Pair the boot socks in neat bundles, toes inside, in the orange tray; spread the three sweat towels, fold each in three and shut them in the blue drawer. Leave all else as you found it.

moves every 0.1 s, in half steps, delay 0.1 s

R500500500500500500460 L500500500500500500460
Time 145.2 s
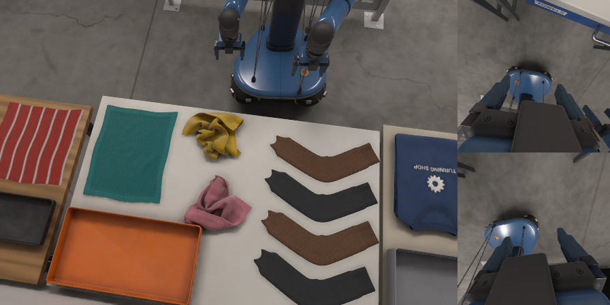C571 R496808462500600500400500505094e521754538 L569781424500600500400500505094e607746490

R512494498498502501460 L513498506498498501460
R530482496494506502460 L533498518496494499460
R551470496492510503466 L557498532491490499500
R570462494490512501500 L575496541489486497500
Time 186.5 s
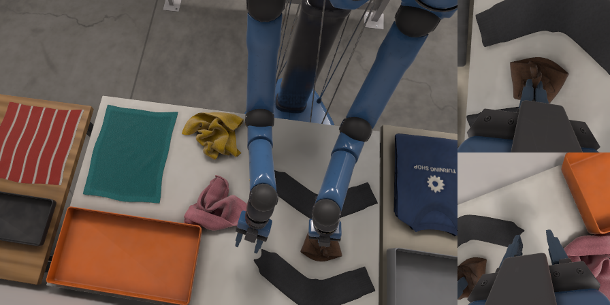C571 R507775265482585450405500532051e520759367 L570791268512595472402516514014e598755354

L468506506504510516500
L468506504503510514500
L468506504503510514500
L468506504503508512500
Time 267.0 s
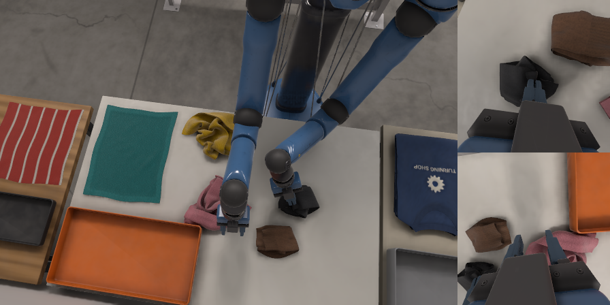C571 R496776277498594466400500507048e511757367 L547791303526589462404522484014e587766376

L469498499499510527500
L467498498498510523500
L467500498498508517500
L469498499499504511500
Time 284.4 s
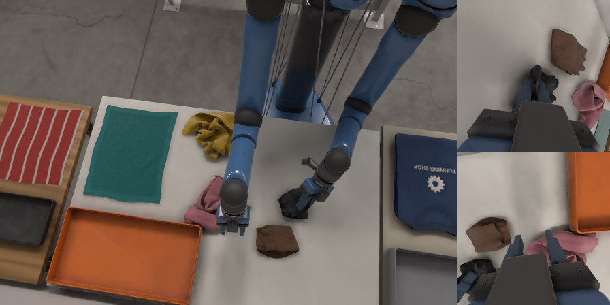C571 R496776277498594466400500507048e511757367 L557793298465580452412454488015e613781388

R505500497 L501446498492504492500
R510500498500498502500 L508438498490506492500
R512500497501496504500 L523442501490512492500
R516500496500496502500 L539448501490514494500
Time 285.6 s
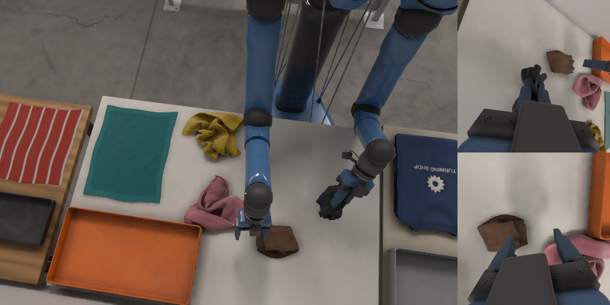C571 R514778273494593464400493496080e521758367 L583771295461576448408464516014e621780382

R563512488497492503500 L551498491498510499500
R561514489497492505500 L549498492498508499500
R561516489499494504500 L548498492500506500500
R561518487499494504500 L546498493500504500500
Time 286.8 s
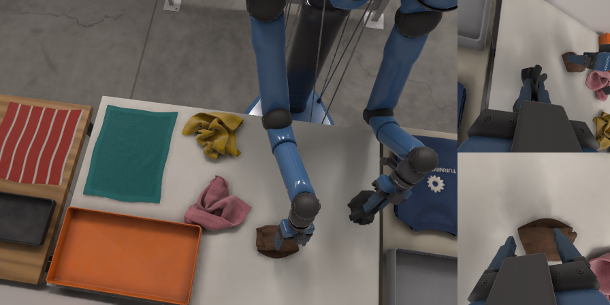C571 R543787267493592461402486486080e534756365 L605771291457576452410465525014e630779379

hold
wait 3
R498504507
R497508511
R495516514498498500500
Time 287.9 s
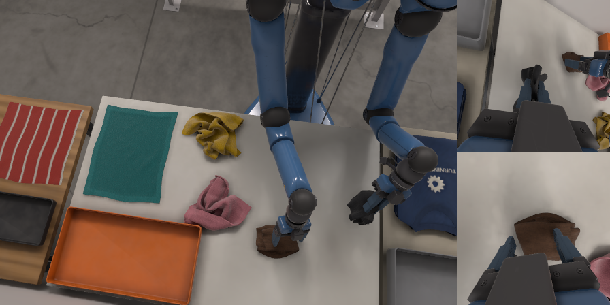C571 R541793270492591460402485485080e533761369 L605771291457576452410465525014e630779379

R500514500
R500506500
hold
hold
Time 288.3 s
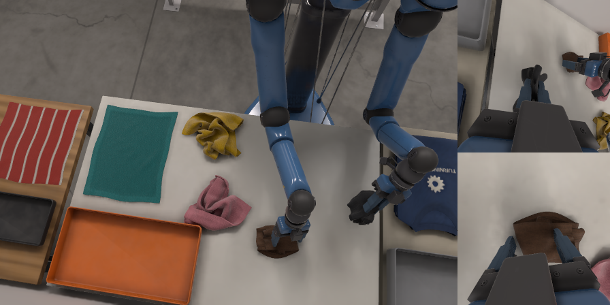C571 R541795270492591460402485485080e533761370 L605771291457576452410465525014e630779379

hold
R500502500
hold
R500502500
hold
hold
hold
R500502502
hold
R500502500
R500502500
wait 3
R496502499500500500493
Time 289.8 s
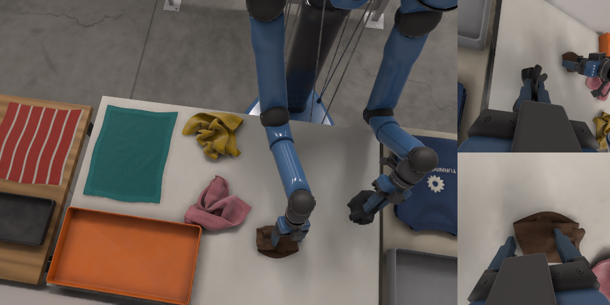C571 R541796270492591460402485485080e533761370 L605771291457576452410465525014e630779379

R492502500500500502500
R489502499499502502500
R489500499499502504500
R489500499500502506500
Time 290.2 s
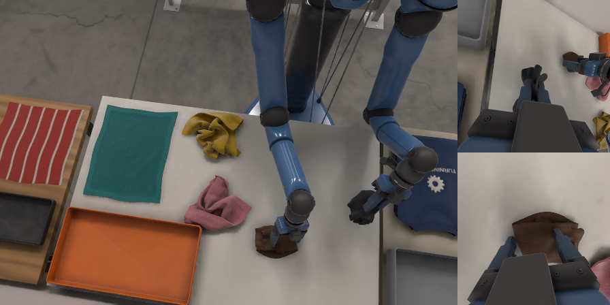C571 R539796270488591460403481486080e533761370 L605771291457576452410465525014e630779379

R491502498500502506500
R491500498498504507500
R489500497498504509493
R489502497499504511500
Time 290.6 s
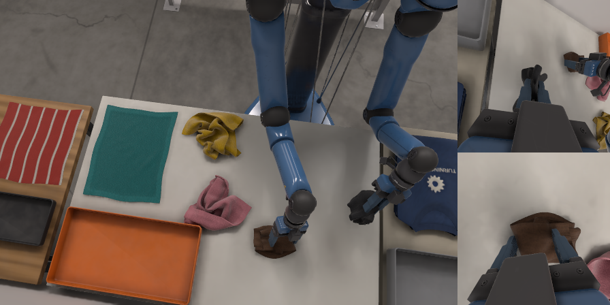C571 R538796269483590459404476489066e534761370 L605771291457576452410465525014e630779379

R489502497497506511493
R487502497496508516500
R489502497497508519493
R486506495496510526500
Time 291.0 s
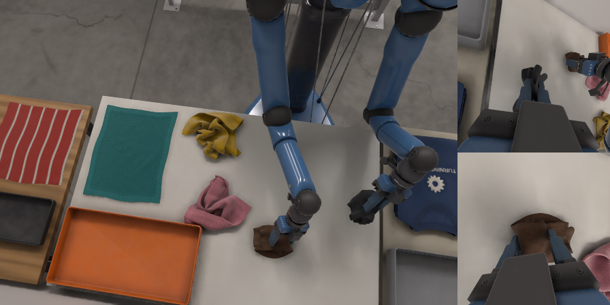C571 R536795269471586458406466494053e536761370 L605771291457576452410465525014e630779379

R486506495494512526493
R486508495494508518500
R490508494498504509493
hold
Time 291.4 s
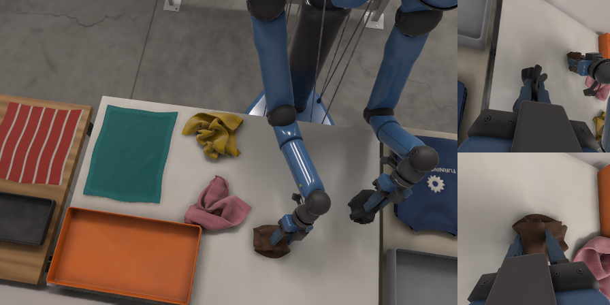C571 R535795269458581458411454500039e539760370 L605771291457576452410465525014e630779379

R495508495499500502493
R495508497
R498504499498500500493
hold
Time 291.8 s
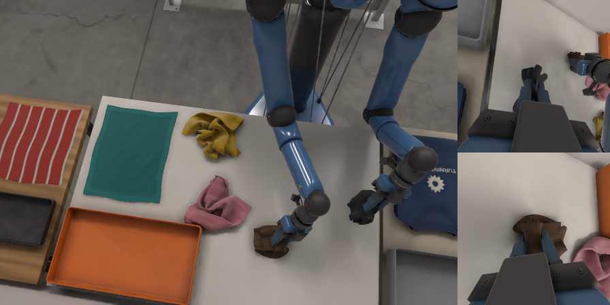C571 R534795269458580458412453500026e539760370 L605771291457576452410465525014e630779379

R500502498500500500493
hold
R502502500500500500493
hold
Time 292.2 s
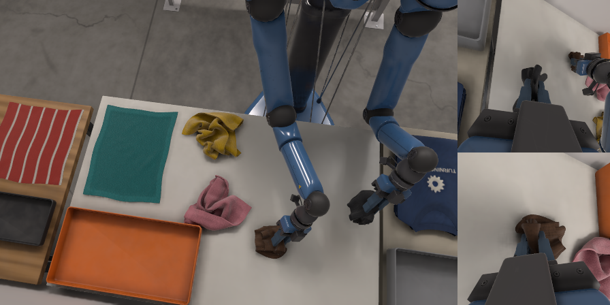C571 R534795269457580458412453501018e539760370 L605771291457576452410465525014e630779379

R502504500500500498493
hold
hold
R502504501502498500500
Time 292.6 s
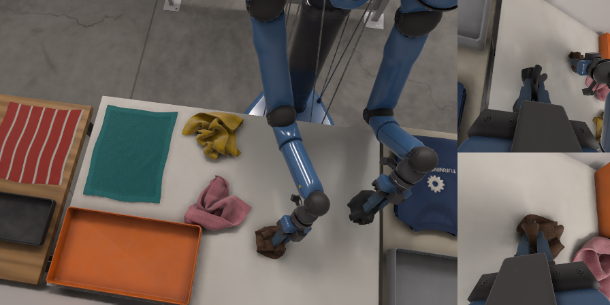C571 R534795269457580457412453501017e539760370 L605771291457576452410465525014e630779379

R502504501502498500493
R502504500500500498504
hold
hold
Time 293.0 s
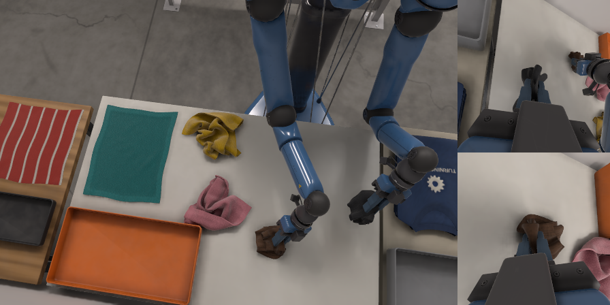C571 R534795269457580457412453501017e539760370 L605771291457576452410465525014e630779379

hold
R502486500 L500496498
R502466500 L497494497
R498444500499502496500 L496490491
R494428500497502497500 L492484483
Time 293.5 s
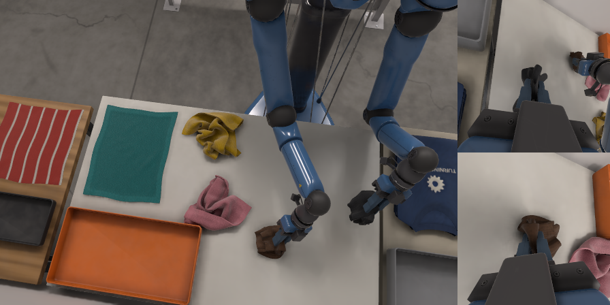C571 R534790269458580457411454501016e539759369 L604770290457576452410465525014e629778378

R485424498497502497500 L481478472500498502500
R476428494497504497500 L466478463502496501500
R468440487498504499500 L454478456502496500500
R463452484498504500500 L447480451502496500500
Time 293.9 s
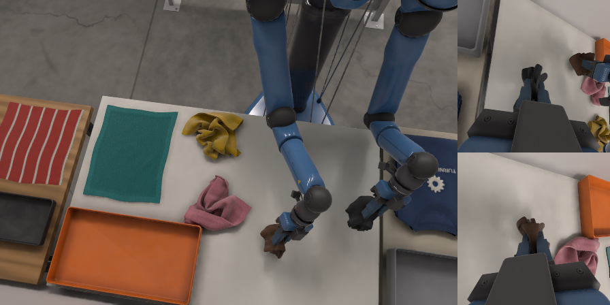C571 R530774268459580456410456503016e537755365 L599766283458577452409464522014e626774369

R461462483498504499500 L442482450500496500500
R463468482498504499500 L443486452500496500500
R463478484498504499500 L441490455502496500500
R461484485 L439494455502496500500
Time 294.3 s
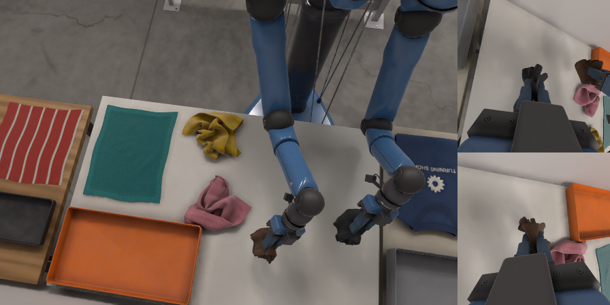C571 R521767264459580457410457506016e534751361 L586762272460578452408464518014e619767360

R459490483498502499500 L439498455500496500500
R458492482 L440500457500498500500
R458492482498502500500 L438498458502498500500
R459494483496502501500 L438498458
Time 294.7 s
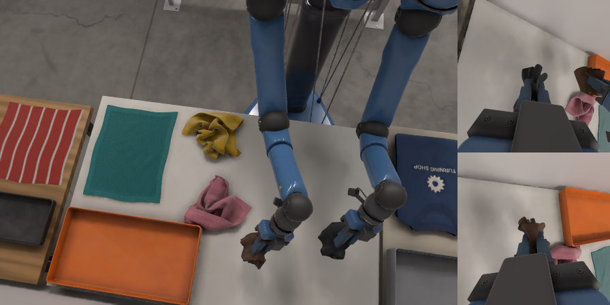C571 R512764260459580456410458508016e529748358 L572762262462579452408464515014e612759353

R459496483 L437500460500498500500
R459494483498502499500 L437500460502496501500
R459494483 L437500460
R459496483 L435502463500498500500
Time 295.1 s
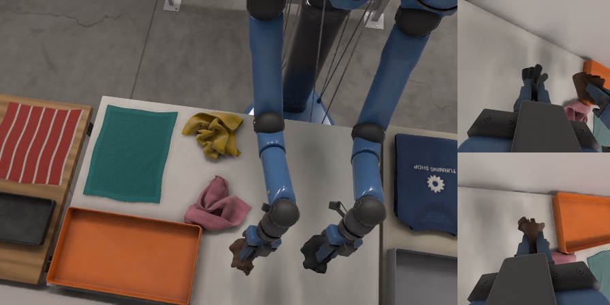C571 R503763256459579455410458510016e524745356 L558762253463580453408464512014e604749347

R458496482498500499500 L434502465500496500500
R458498482 L436502466502498500500
R468498487498502499500 L448502474502498500500
R479496491 L467500482
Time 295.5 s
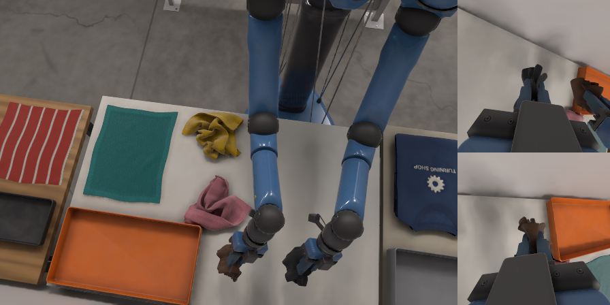C571 R493763252459579455409459510016e520741354 L544763245464581453407464510014e596736342

R491498496 L486500493
R498498500 L498498499
R500498502
hold
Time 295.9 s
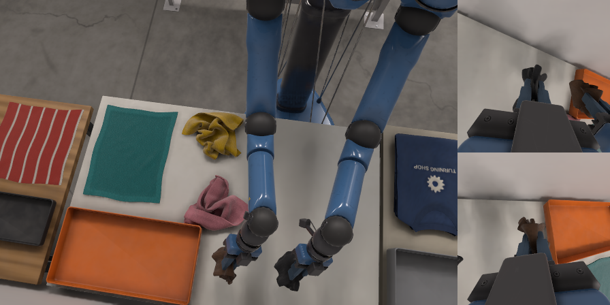C571 R492763251459579454409460511016e519741354 L540763243464581453407464509014e595734341

hold
B500499500
B500494500
B500487500
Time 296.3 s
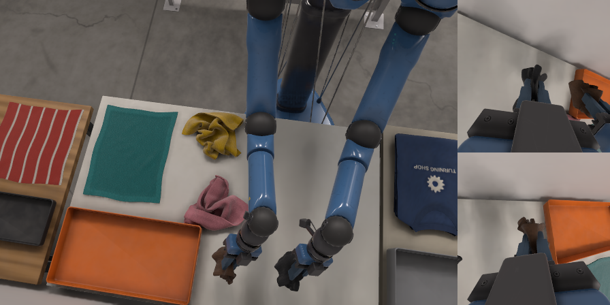C571 R491763251459579455409459511016e518741354 L540763243464581453407464509014e594734341

B500479500
B501470500
B501462500
B501456500
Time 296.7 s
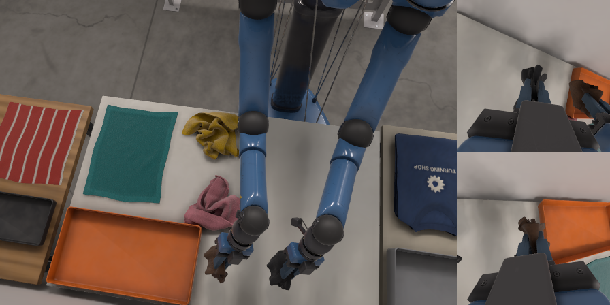C571 R481763252459579455409459511016e506741355 L530763244464581453407464509014e581734343

B501451500
B502446500
B502442500
B502439500
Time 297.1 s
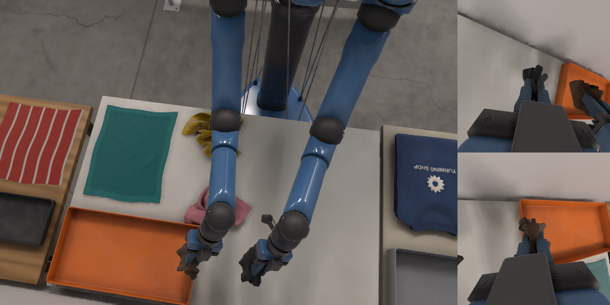C571 R458763255459579454409459511016e482741358 L507763247464581453407464509014e558734346

B502436500
B502434500
B502434500
B502435500
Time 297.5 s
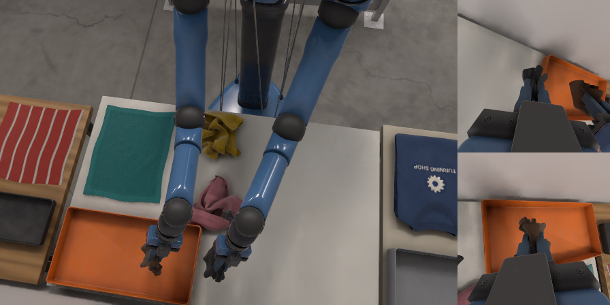C571 R429763258459579455409460511016e453741362 L478763251464581453407464509014e528734350

B502437500
B502439500
B501443500
B501447500
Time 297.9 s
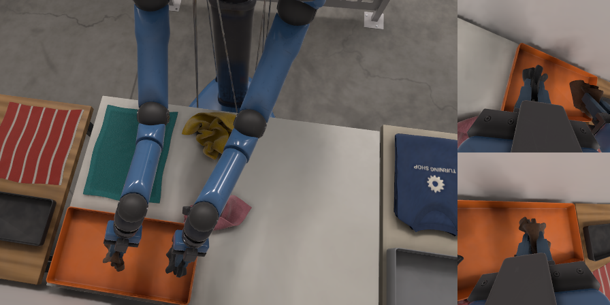C571 R398763262460579454409460511016e426741365 L447764255464581453407464509014e501734353

B501452500
B502458500
B501466500
B501473500
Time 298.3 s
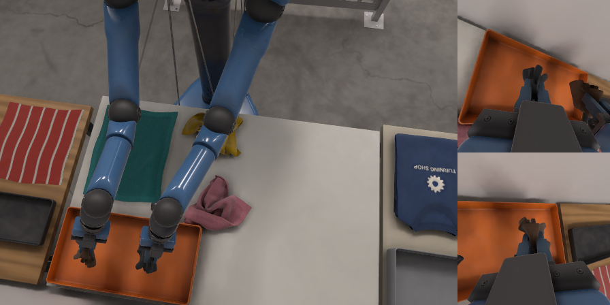C571 R380763265460579454409460511016e407741368 L429763257464581453407465509014e482734355

B500480500
B500488500
hold
hold
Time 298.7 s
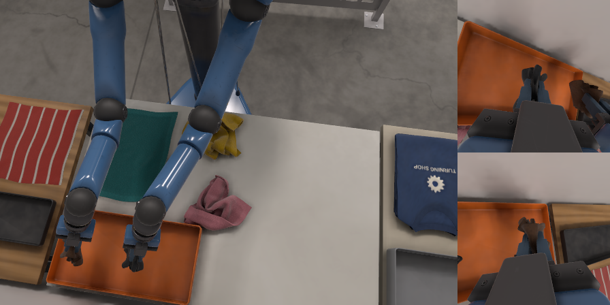C571 R373763266460579454409460511016e401741368 L422763258464581453407465509014e476734356

hold
hold
hold
hold
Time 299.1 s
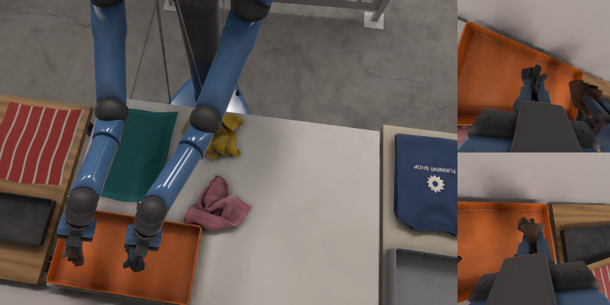C571 R374763265459579455409459511016e401741368 L423763258464581453407464509014e477734356

hold
hold
hold
hold
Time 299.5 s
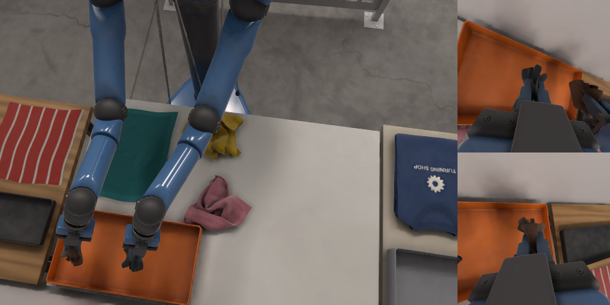C571 R373763266459579454409460511016e401741368 L422763258464581453407464509014e477734356

hold
hold
hold
hold
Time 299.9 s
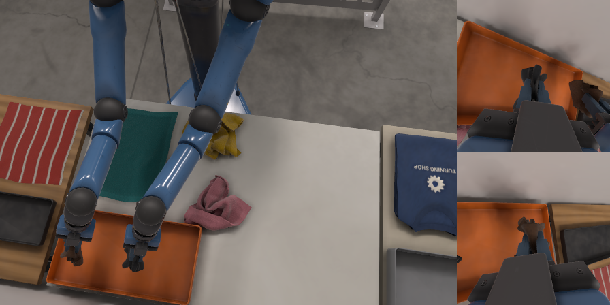C571 R374763265459579454409460511016e401741368 L423763258464581453407464509014e477734356

hold
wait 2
R500510500501500498500 L500510500
R500522498503500497500 L500522498502500500500
R499532496505498495500 L501532496504500499500
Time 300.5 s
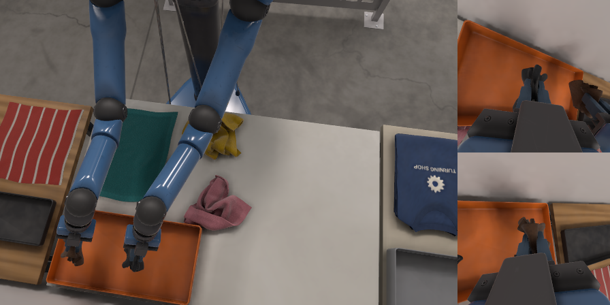C571 R373766265460580456409460510016e401740368 L422766258464581454407464509014e477734356

R500540494506498492500 L500538494506500499500
R499544496508498492500 L500542494506500500500
R501544498508496492500 L503540495506498500500
R506542499507496494500 L506542499506498499500
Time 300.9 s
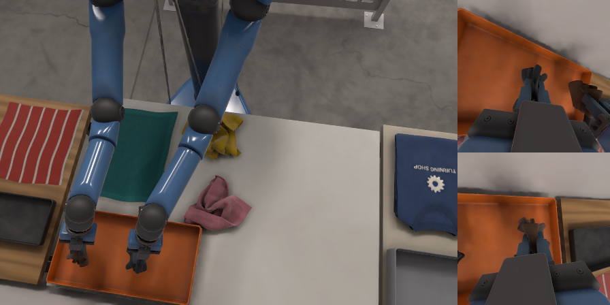C571 R374777264467586460406466505016e399737367 L423777256465584458407464506014e477730354

R508540498505498495500 L508540498503500497500
R512540499505498495500 L514540499503500497500
R518540498505498495500 L518540498504500499500
R524536496 L522536497
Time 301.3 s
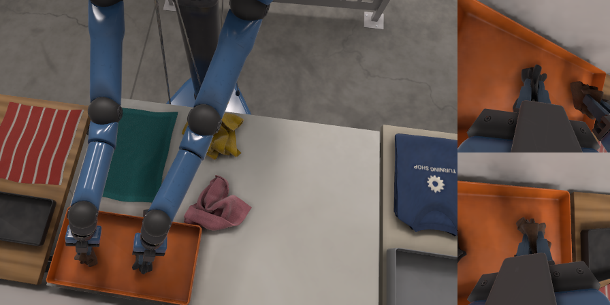C571 R376785264470588463405469502016e399734365 L425785256466585460406465505014e477725352

R528530495 L528532495
R532530496 L532530496
R534526496 L532526496
R526518498500500498500 L528520497
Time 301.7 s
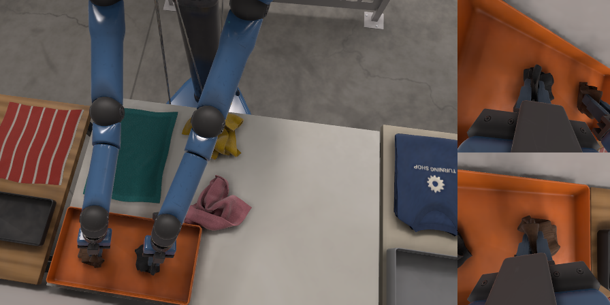C571 R383792262470588463405469502016e402731364 L432792255466585460406465505014e480727351

R518512498 L520514497
R510510500
hold
hold
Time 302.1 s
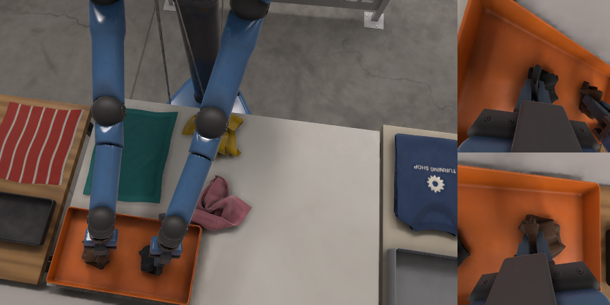C571 R385793262471588462405469502016e404730363 L434793254466585460407465505014e482728351

L502504500
R500504500
hold
hold
hold
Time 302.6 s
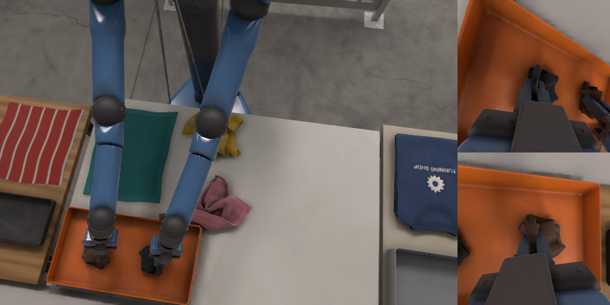C571 R385793262471588463405469502016e404730363 L435793254466585460407465505014e482728351

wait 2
R508502500500496492540 L509502502501494485540
R519498501500494482540 L519498503500488473540
R521498503499492478540 L523498502499486471540
R523498502499490478540 L525498502500488473540
